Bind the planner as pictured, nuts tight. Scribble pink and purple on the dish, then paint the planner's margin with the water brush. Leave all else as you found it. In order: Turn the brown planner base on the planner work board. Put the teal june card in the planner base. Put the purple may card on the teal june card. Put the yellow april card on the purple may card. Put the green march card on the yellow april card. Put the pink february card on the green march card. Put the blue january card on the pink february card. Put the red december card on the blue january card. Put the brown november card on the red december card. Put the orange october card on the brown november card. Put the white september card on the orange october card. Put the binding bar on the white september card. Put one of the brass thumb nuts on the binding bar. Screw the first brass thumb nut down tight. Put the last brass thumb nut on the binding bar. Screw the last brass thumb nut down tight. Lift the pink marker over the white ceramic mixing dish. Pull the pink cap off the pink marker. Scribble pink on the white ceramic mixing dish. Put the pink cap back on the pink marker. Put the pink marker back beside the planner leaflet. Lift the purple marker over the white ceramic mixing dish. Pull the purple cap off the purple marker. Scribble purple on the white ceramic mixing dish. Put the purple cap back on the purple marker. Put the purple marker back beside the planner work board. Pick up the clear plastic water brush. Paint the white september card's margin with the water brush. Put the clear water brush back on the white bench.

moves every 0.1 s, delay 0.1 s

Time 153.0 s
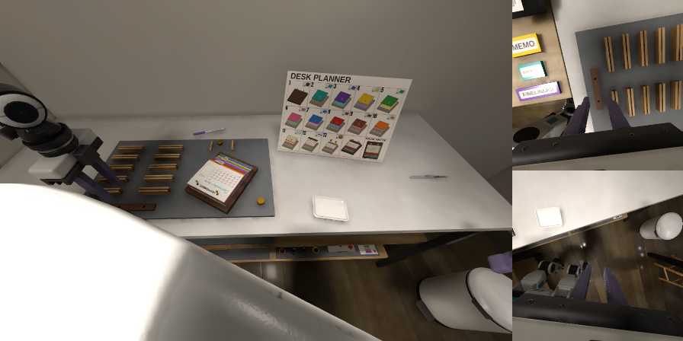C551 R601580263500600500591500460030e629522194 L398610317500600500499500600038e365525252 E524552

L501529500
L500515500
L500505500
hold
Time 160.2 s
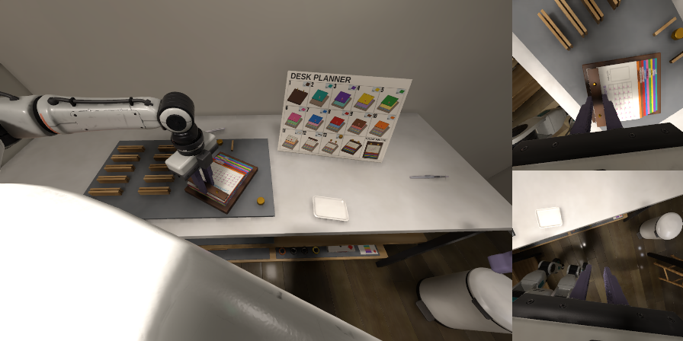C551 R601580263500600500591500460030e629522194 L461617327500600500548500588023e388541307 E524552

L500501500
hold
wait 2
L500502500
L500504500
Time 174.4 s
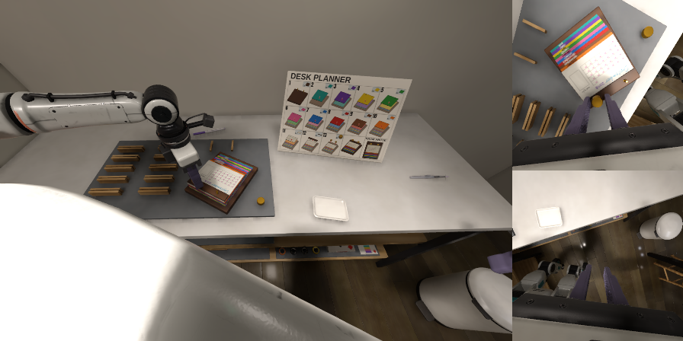C551 R601580263500600500591500460030e629522194 L452616331500600500558500418035e383538302 E524552

L500500500500477500500
L500500500500457500500
L500500500500448500500e502497502
L500500500500447500500
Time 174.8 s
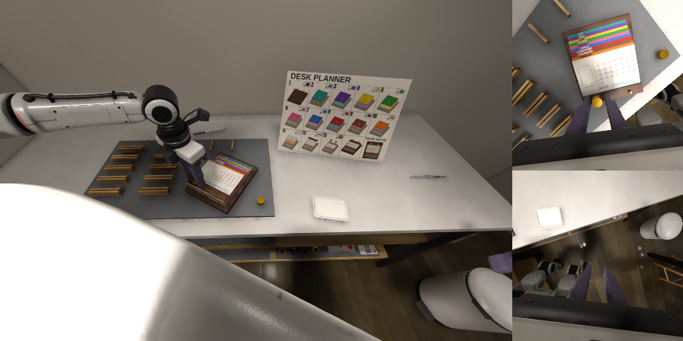C551 R601580263500600500591500460030e629522194 L452616331500600500588500452035e383538302 E524552

L500499501500447500500
L500500500500447500500
L500500500500447500500
L500500500500447500500
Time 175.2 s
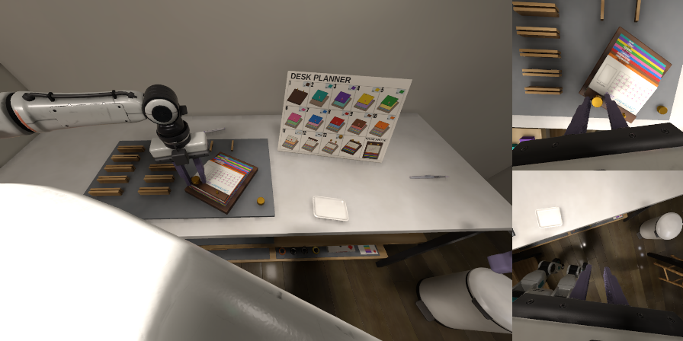C551 R601580263500600500591500460030e629522194 L452616331500600500592500540035e383538302 E524552

L500500500501447500500
L500500500500447501500
L500500501500447500500
L500500500500447500500e500496501
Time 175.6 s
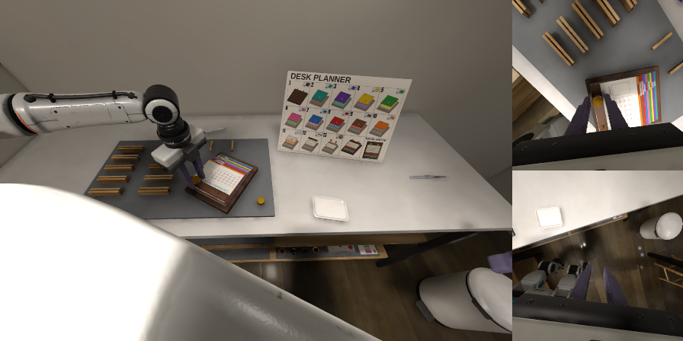C551 R601580263500600500591500460030e629522194 L452616332500600500533500594035e383539302 E524552

L500500499500447500500
L500500501500447500500
L499501500500447500500
L500500500500447500500
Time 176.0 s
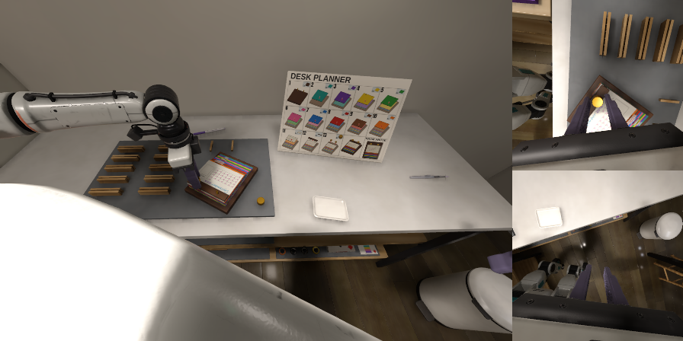C551 R601580263500600500591500460030e629522194 L452616331500600500463500593035e383538302 E524552

L500500500500447500500
L500500500500447500500
L500500500500447500500
L500500500500447500500
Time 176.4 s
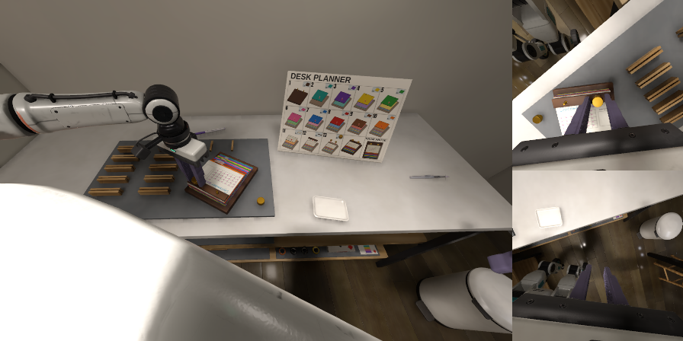C551 R601580263500600500591500460030e629522194 L452616331500600500404500527035e383539302 E524552

L500500500500447500500
L500500500500447500500e499497500
L500500499500447500500
L500499500501447500500
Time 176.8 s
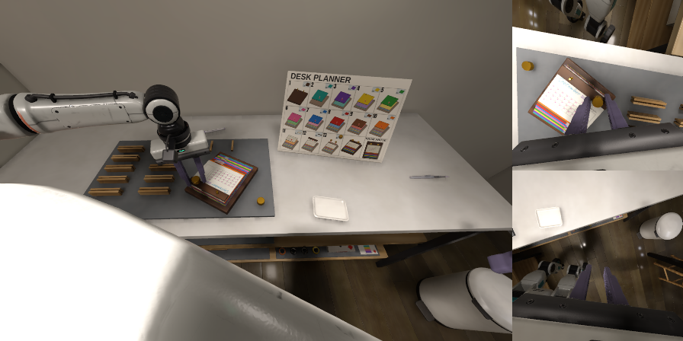C551 R601580263500600500591500460030e629522194 L452616331500600500415500448035e383539302 E524552

L500500500501447500500
L499501500500447500500
L500500500500447500500
L500500499500451500465
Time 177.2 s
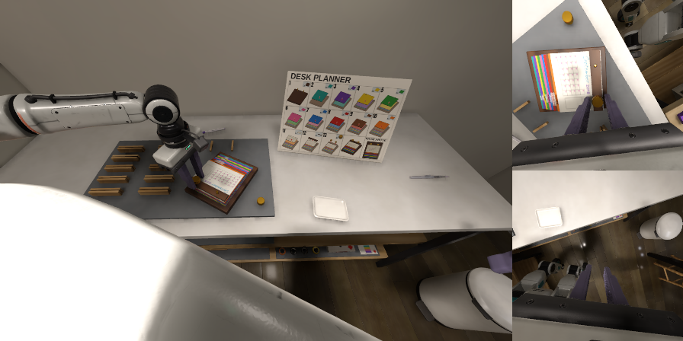C551 R601580263500600500591500460030e629522194 L452616331499600500480500402035e383540302 E524552

L500500499500470500500
hold
hold
hold
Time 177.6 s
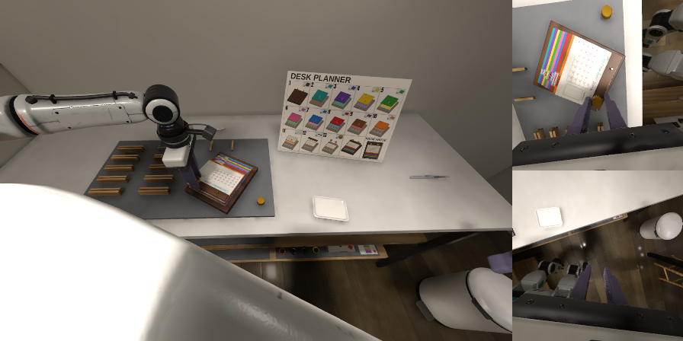C551 R601580263500600500591500460030e629522194 L452616331499600500506500400025e383540302 E524552

hold
L501500500500504500500
L500500500500524500500
L500500500500546499500e499497499
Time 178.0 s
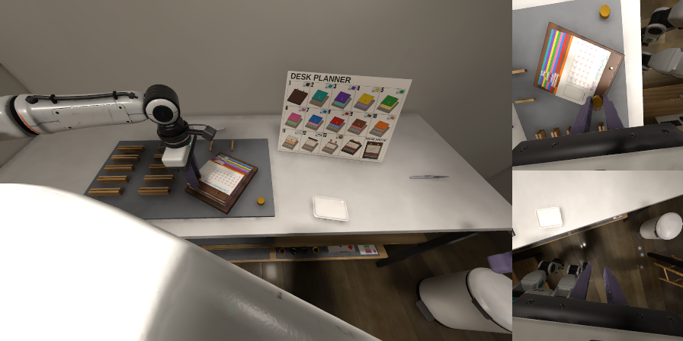C551 R601580263500600500591500460030e629522194 L452616331499600500490500401025e383540302 E524552

L500500500500555500500
L500500500500557500500
L500500500499557500500
L500500500499557500500
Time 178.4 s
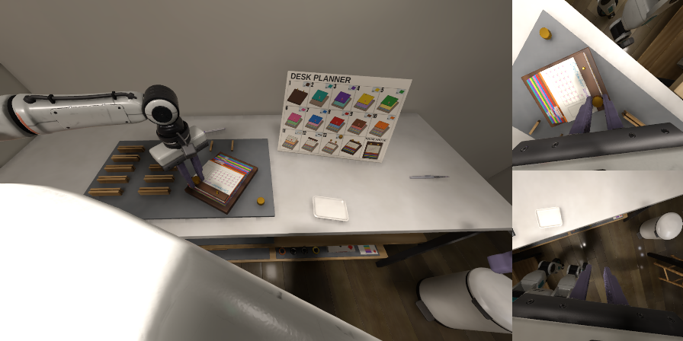C551 R601580263500600500591500460030e629522194 L452616331500600500418500443025e383539302 E524552

L500500500500557500500e501497501
L500500500500557500500
L500500500500557500500
L500500500500557500500
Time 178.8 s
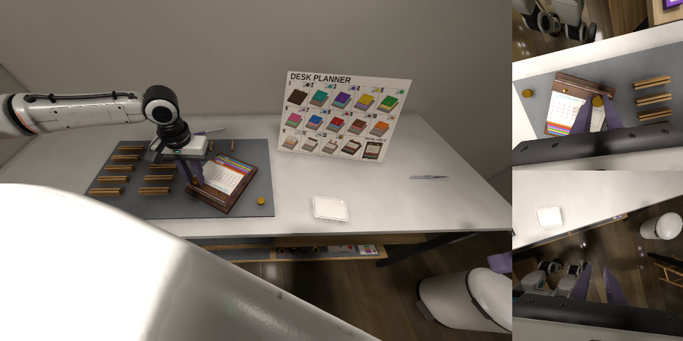C551 R601580263500600500591500460030e629522194 L452616331500600500401500516025e383539302 E524552

L500500500500558500500
L500500500500558501500
L501500500500557501500
L501500500500557500500e500496501
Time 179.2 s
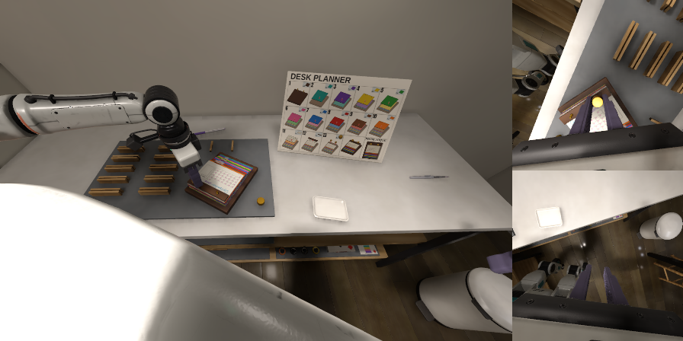C551 R601580263500600500591500460030e629522194 L452616331500600500460500591025e383539302 E524552

L501500500500557500500
L501500500500557500500
L501500500499557500500
L501500500499557500500
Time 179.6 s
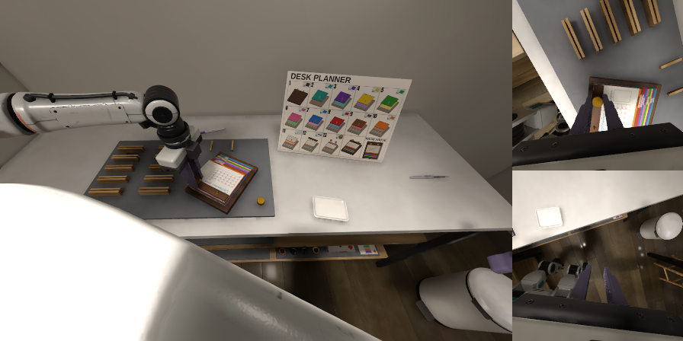C551 R601580263500600500591500460030e629522194 L452616331500600500535500594025e383538302 E524552

L500500500500557500500
L500500500500557500500
L501500500500557500500
L501500500500558500500e500496501
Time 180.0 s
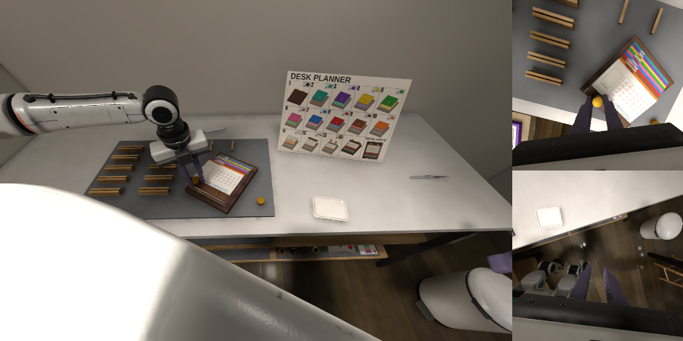C551 R601580263500600500591500460030e629522194 L452616331500600500594500533025e383539302 E524552

L501500500499558500500
L500500500499557500500
L500500500500557500500
L501500500500553500500
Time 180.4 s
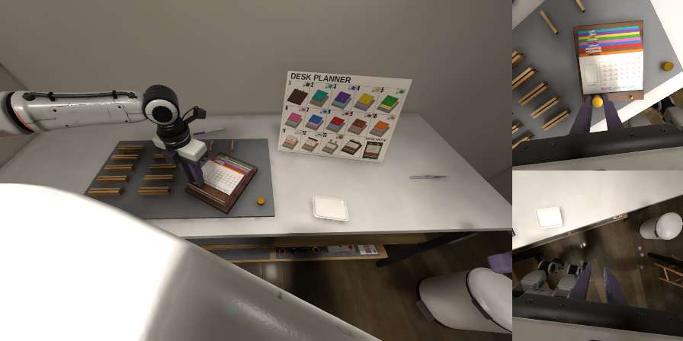C551 R601580263500600500591500460030e629522194 L452616331500600500579500439025e383538302 E524552

L501500500500533500500
hold
hold
L501500500500500500500
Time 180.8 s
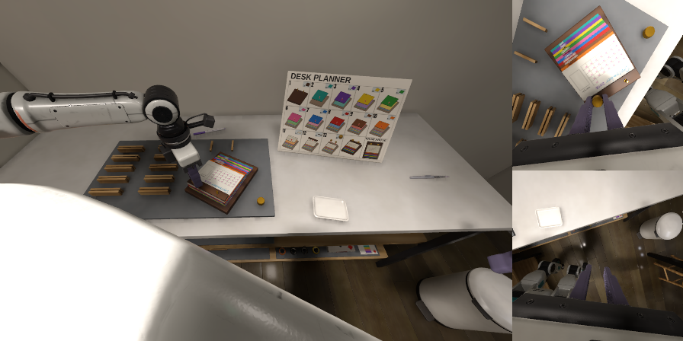C551 R601580263500600500591500460030e629522194 L452616331500600500558500419025e383538302 E524552

hold
L501500500500500500510
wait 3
L500500500500495500500
L499500500500475500500
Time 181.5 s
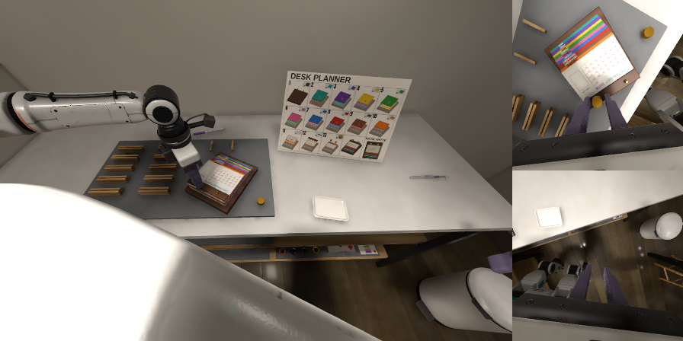C551 R601580263500600500591500460030e629522194 L452616331500600500559500419035e383538302 E524552

L499500500500454500500
L500500500500445500500
L500500500500443500500
L500501500500443500500e500496501
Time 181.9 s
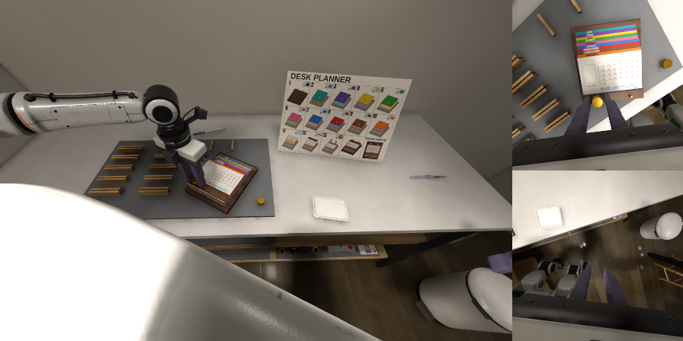C551 R601580263500600500591500460030e629522194 L452616331500600500597500475035e383539302 E524552

L500500500501443500500
L500499500501443500500
L500500500500443500500
L500500501500443500500
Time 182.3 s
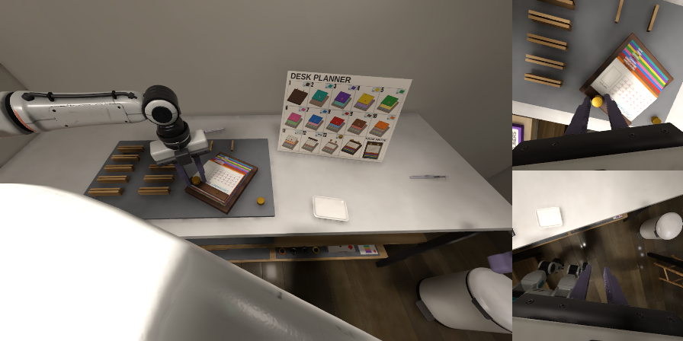C551 R601580263500600500591500460030e629522194 L452616331500600500581500558035e383538302 E524552

L500501500500443500500
L500500500500443500500
L500500500500443500500
L500500500500443500500
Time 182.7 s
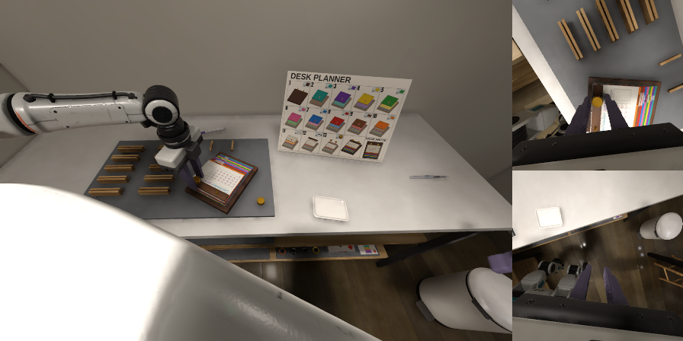C551 R601580263500600500591500460030e629522194 L452616331500600500518500598035e383539302 E524552

L500500500500443500500
L500500500500443500500e500497501
L500500500500443500500
L500500500500443500500
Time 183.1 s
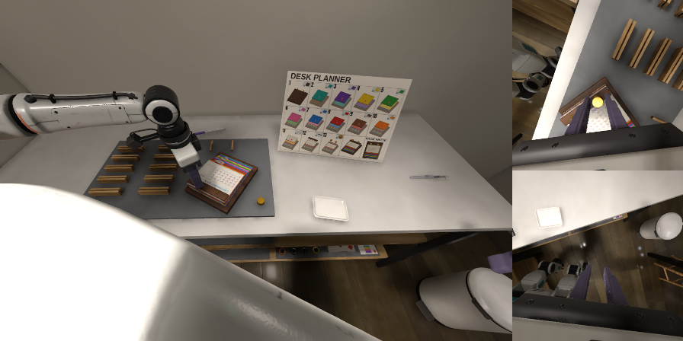C551 R601580263500600500591500460030e629522194 L452616332500600500427500569035e383538302 E524552

L500500500500443500500
L500500500500443500500
L500500500500443500500
L499500500500443500500
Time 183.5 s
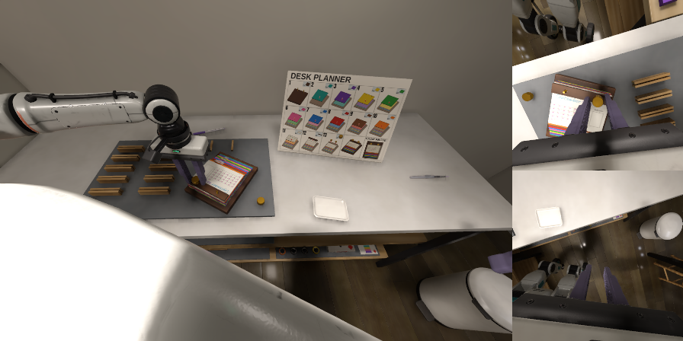C551 R601580263500600500591500460030e629522194 L452616332500600500401500488035e383539302 E524552

L499500500500443500500
L500500500501442500500e501497501
L500500499501443500500
L501500500500443500500
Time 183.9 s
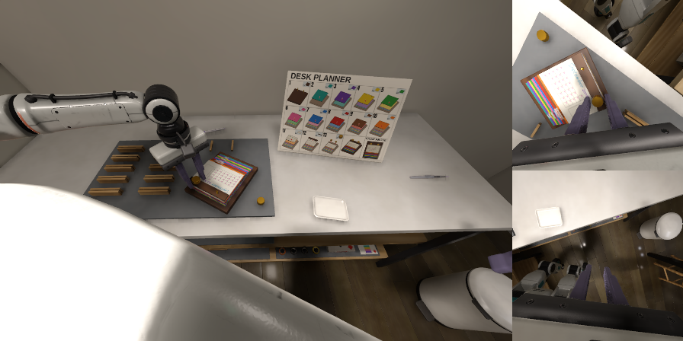C551 R601580263500600500591500460030e629522194 L452616331499600500438500422035e383539302 E524552

L500500500500447499465
L500500500500467500500
L500500500500489500500
hold
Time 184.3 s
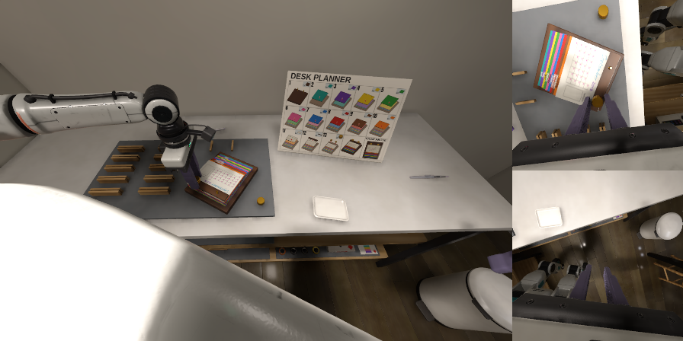C551 R601580263500600500591500460030e629522194 L452616331500600500506500400025e383539302 E524552

L500500500500504500500
L500500500500525500500
L500500500500547500500
L500500500500555500500
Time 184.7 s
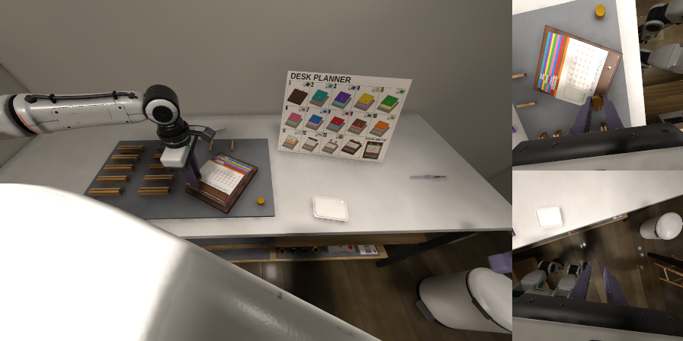C551 R601580263500600500591500460030e629522194 L452616331500600500479500402025e383539302 E524552

L500500500500556500500
L500500500500557500500e501497501
L500500500499558500500
L500500500499557500500
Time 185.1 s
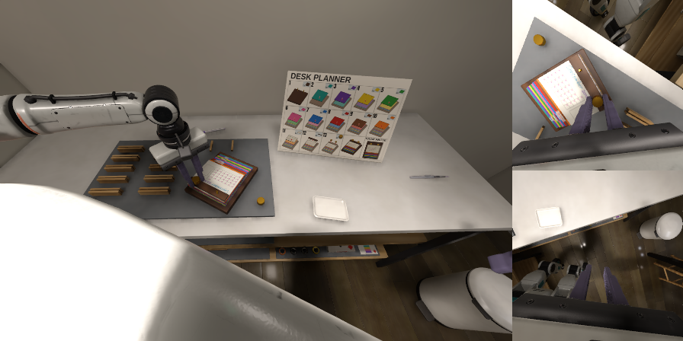C551 R601580263500600500591500460030e629522194 L452616331500600500412500453025e383539302 E524552

L500500500500557500500
L500500500500557500500
L500500500500557500500
L500500500500557500500e501497501
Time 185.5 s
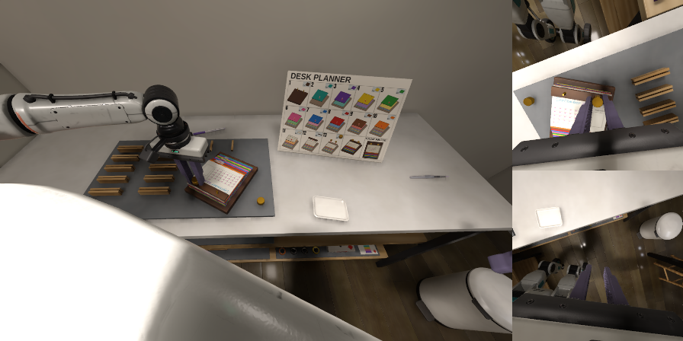C551 R601580263500600500591500460030e629522194 L452616331500600500407500538025e383539302 E524552

L500500500500557500500
L501500500500557500500
L501500500500557500500
L501500500500557500500
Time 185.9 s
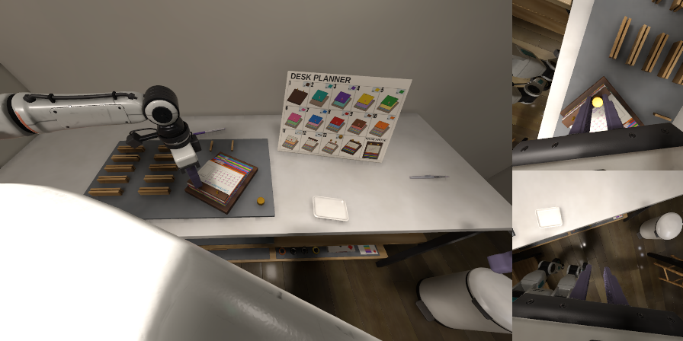C551 R601580263500600500591500460030e629522194 L452616331500600500470500595025e383539302 E524552

L501500500500558500500
L501500500500558500500
L501500500500557500500e502497502
L501500500500557500500
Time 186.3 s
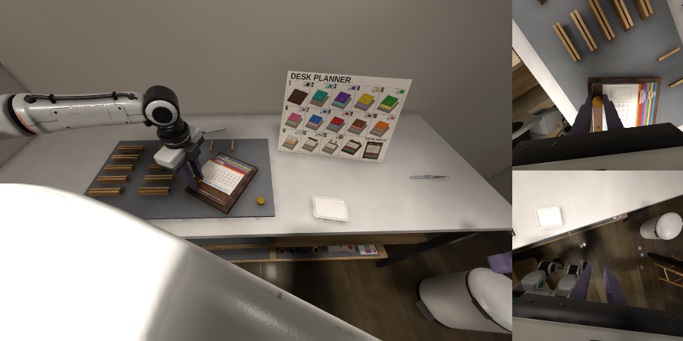C551 R601580263500600500591500460030e629522194 L452616331500600500555500584025e383538302 E524552

L501500500500557500500
L501500500500557500500
L501500500499557500500
L500500500499557500500
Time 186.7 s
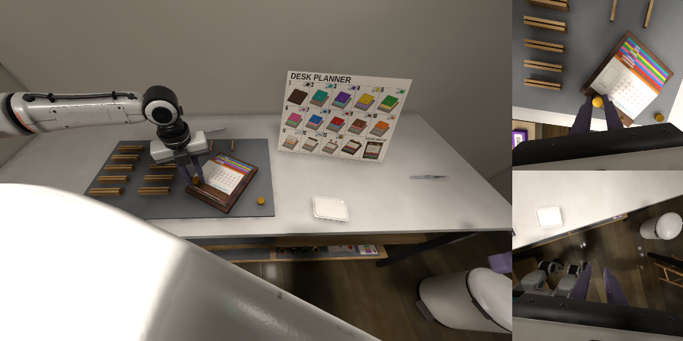C551 R601580263500600500591500460030e629522194 L452616331500600500599500512025e383538302 E524552

L500500500500557500500
L500500500500557500500e499497500
L501500500500553500500
L501500500500533500500
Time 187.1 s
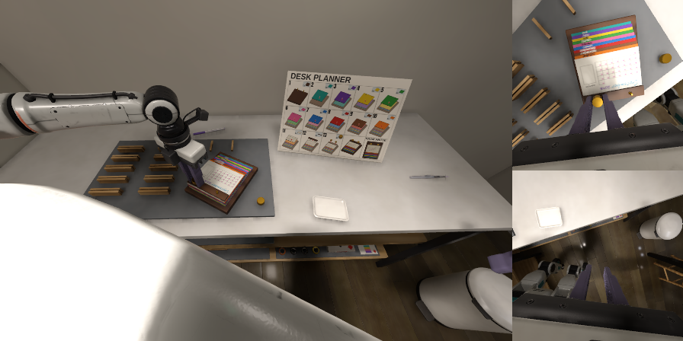C551 R601580263500600500591500460030e629522194 L452616331500600500573500432025e383538302 E524552

hold
L500500500500502500500
hold
hold
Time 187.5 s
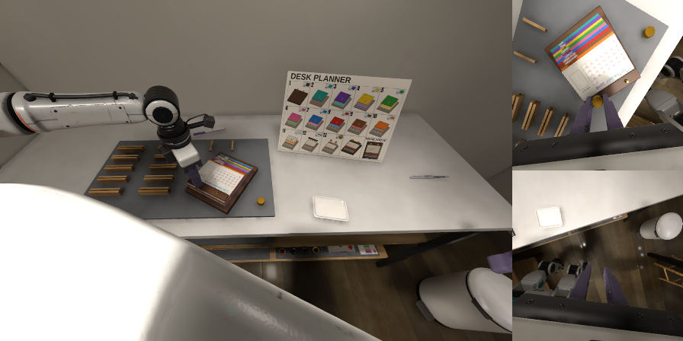C551 R601580263500600500591500460030e629522194 L452616331500600500558500419025e383538302 E524552

L501500500500499500510
L501500500500500500509
hold
hold
